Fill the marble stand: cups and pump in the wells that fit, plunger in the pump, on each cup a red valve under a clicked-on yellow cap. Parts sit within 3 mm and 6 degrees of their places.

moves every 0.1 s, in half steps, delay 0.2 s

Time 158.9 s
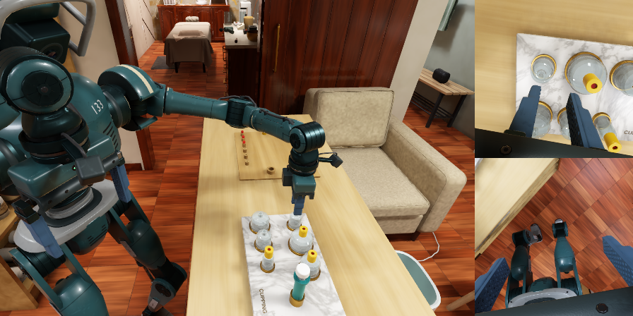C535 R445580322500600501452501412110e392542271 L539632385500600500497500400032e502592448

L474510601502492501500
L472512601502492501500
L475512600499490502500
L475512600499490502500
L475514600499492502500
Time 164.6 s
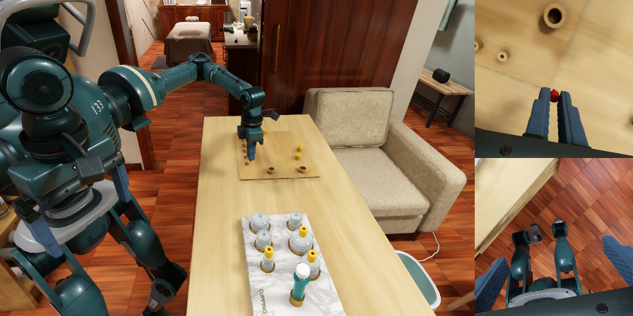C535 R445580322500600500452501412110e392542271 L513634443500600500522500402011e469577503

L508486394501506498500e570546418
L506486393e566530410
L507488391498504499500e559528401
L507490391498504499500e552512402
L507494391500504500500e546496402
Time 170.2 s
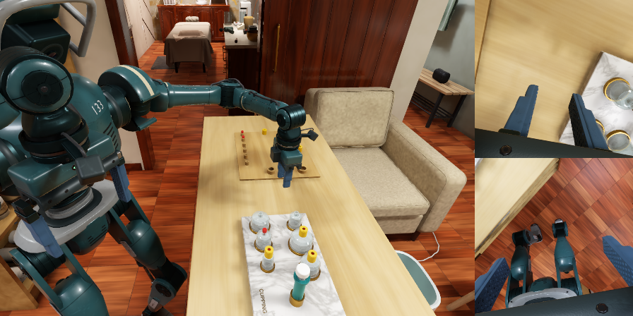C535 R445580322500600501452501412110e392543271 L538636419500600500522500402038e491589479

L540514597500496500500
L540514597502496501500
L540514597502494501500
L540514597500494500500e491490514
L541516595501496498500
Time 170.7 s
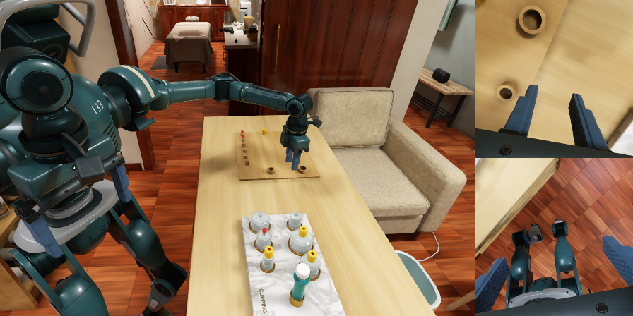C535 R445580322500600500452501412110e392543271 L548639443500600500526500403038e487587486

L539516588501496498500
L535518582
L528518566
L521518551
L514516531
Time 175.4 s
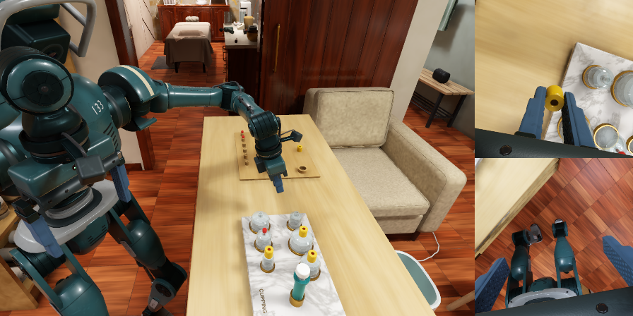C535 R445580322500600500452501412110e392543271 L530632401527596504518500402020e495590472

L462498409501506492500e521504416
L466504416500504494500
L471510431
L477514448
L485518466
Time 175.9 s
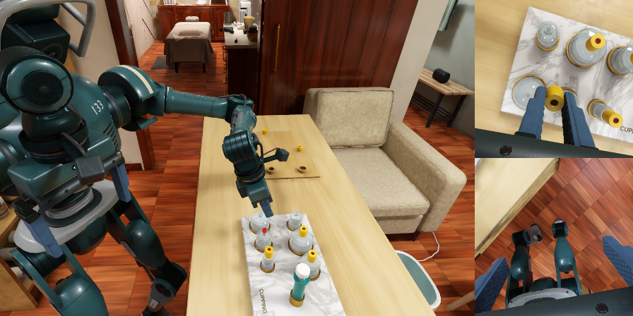C535 R445580322500600500452501412110e392542271 L519631374534594505514500401020e502593445

L492516482
L497510492
hold
hold
hold
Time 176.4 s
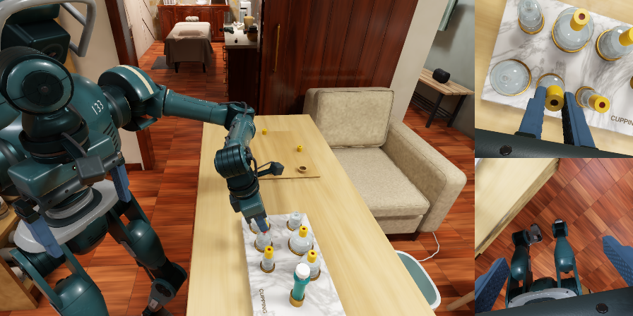C535 R445580322500600500452501412110e392542271 L517635369534594505514500401020e502595441

hold
L501506503
L501512503
L502514501
L502514501
L500510500
L500506500
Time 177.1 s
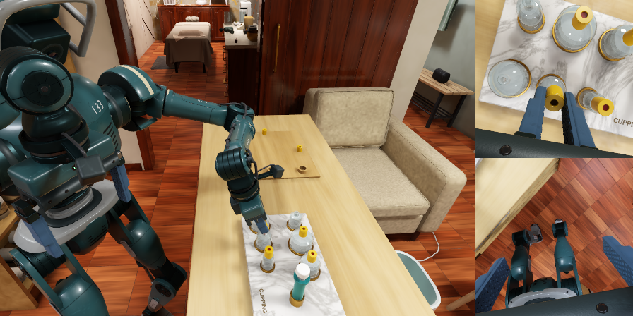C535 R445580322500600500452501412110e392542271 L517637370534594505514500401020e502596441

L498502499
L494502500
L496506500
L500508500
L504506500
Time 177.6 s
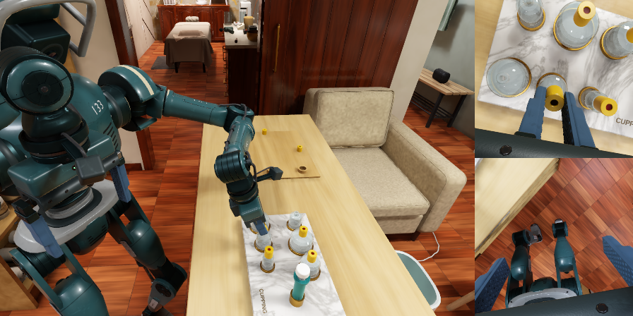C535 R445580322500600500452501412110e392542271 L517638370534594505514500401020e501597441

L506504500499500502500
L506504500498500512500
L504506501498500523500
L504506501498498529500
L502504501498498529500
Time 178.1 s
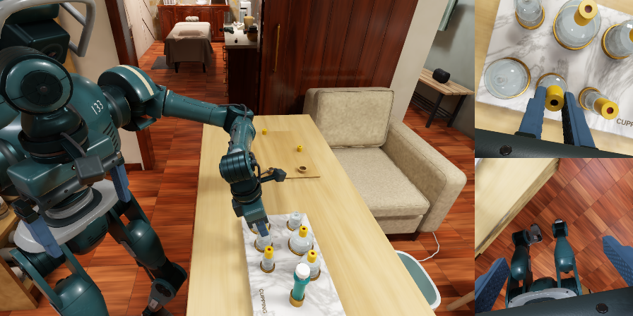C535 R445580322500600500452501412110e392542271 L518640370528596503514500401020e501598442

L500504500497500531500
L500502500496500528500
L502500501495500518500
hold
L500500500
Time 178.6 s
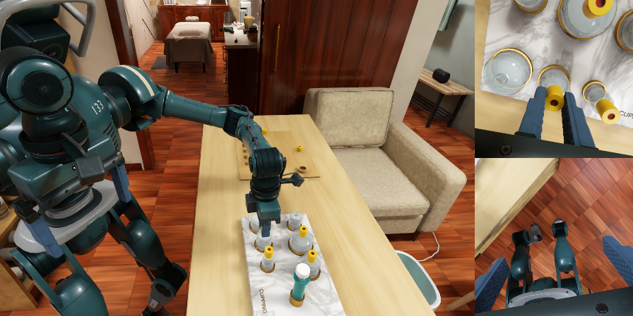C535 R445580322500600500452501412110e392542271 L518640370501600500514500401020e501599442

hold
hold
L498506499502500501500
L498510499e501496498
L500514500
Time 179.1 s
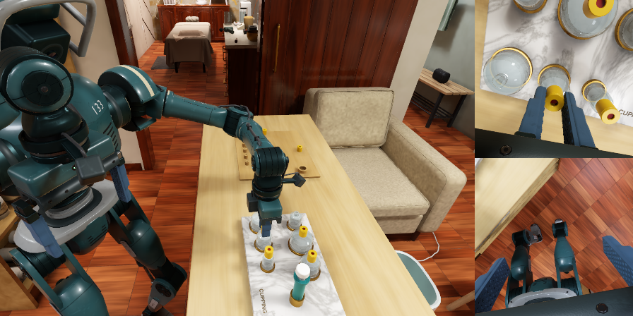C535 R445580322500600500452501412110e392542271 L518641370500600499514499401020e501599442

L500520500
L500528500
L500536500
hold
L498530499
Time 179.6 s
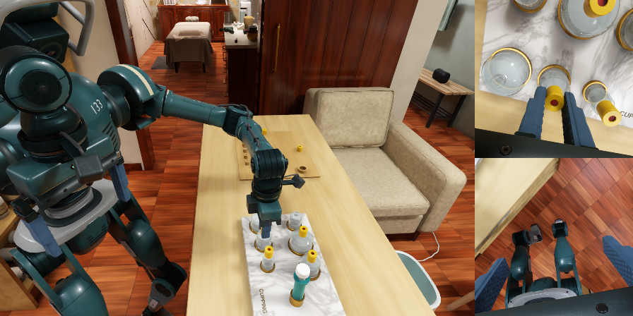C535 R445580322501600500452501412110e392542271 L518642370501600500515500401020e501598442

hold
hold
L498516499
L498506499
L498498499
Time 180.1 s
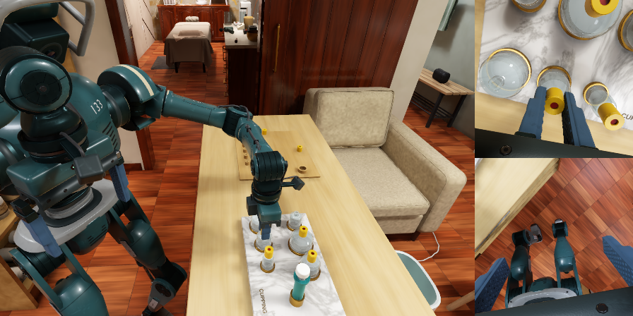C535 R445580322501600500452501412110e392542271 L518643370501600500515500401020e501599442

L498492499
L500492500
hold
L500498500
hold
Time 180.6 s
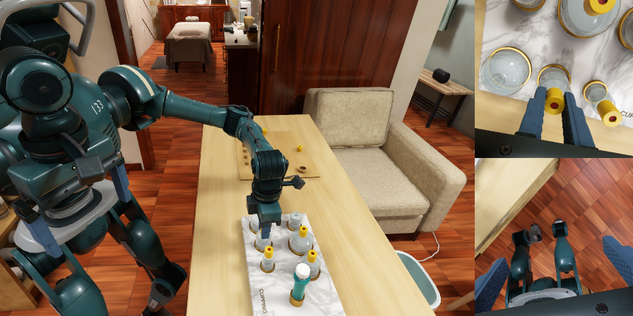C535 R445580322500600500452501412110e392542271 L518642370500600500514500401020e501599441

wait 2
L500504500
L500508500
L500508500
L500504500500500500512
hold
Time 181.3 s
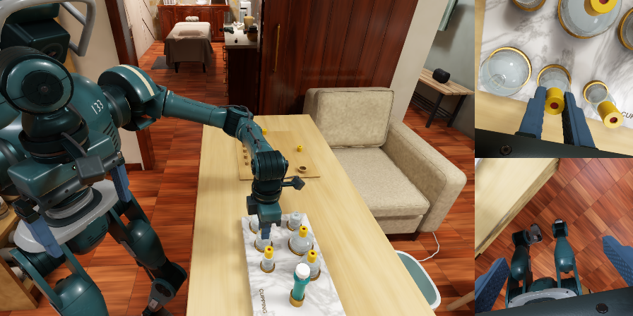C535 R445580322500600500452501412110e392542271 L518643370500600500514500401020e501599442

hold
hold
L502496501
L502474501
L500452504
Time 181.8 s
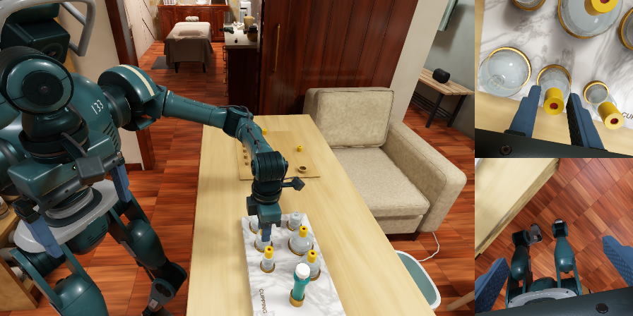C535 R445580322500600500452501412110e392542271 L518643370500600500514500401032e501599441

L496452526
L496464556500498500500e501478554
L494476583500496500500e496468584
L492486600500494500500e486472599
L492496606499492502500
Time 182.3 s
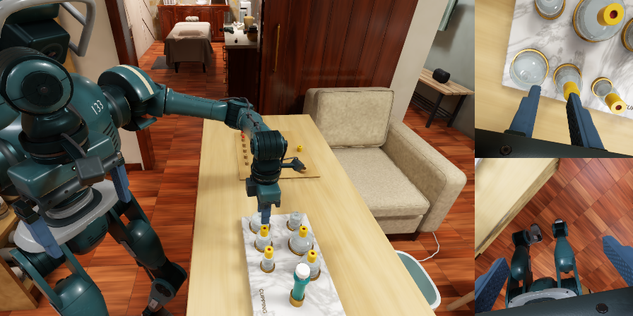C535 R445580322500600501452501412110e392542271 L517633378500600500515500401032e502595447

L491500608501492503500
L491506608501492503500
L492510606499492502500
L494510607500492500500
L492512606502492501500
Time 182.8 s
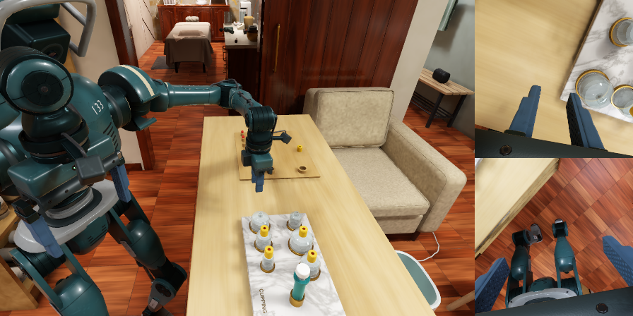C535 R445580322500600501452501412110e392542271 L515632410500600499523499403032e490589480

L492514606501492503500
L492514606499494502500
L492514606500494500500
L492514606500492500500
L492512606500492500500
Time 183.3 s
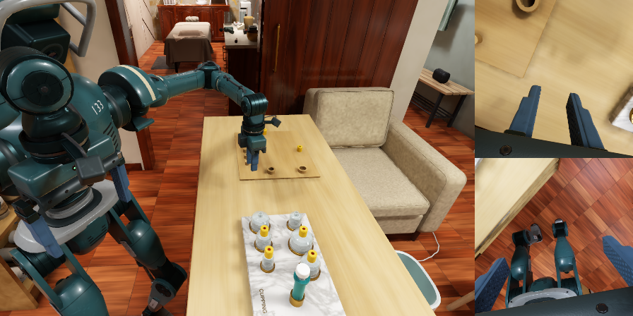C535 R445580322500600501452501412110e392542271 L513635437500600500529500404032e475581498

L493512609502492501500
L493514609502492501500
L492512606499492502500
L492512606500492500500
L493512609500492500500e449474510
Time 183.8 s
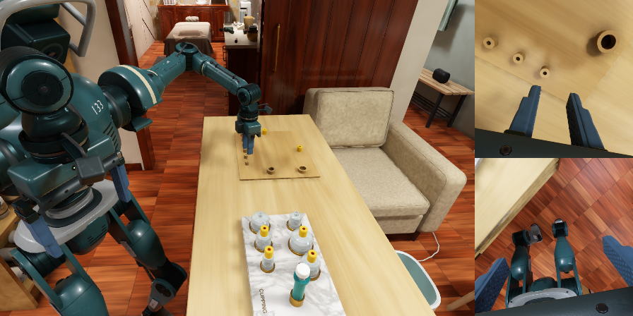C535 R445580322500600501452501412110e392542271 L511639466500600500536500407032e454567510

L491512608500492500500e459486508
L492514604500492500500
L492516600
L493518591502498501500
L495518575
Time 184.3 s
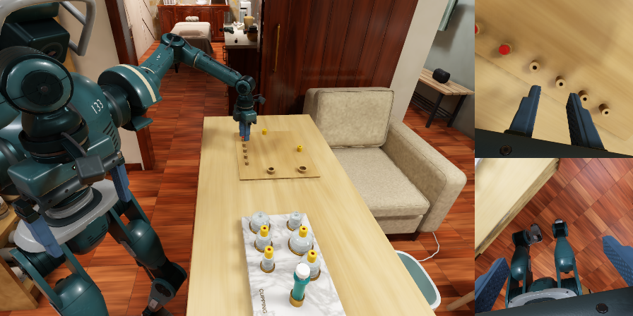C535 R445580322500600500452501412110e392542271 L509642495500600499542499409032e441560512

L497520559
L498518538
L499516519
L500510506
L499502502
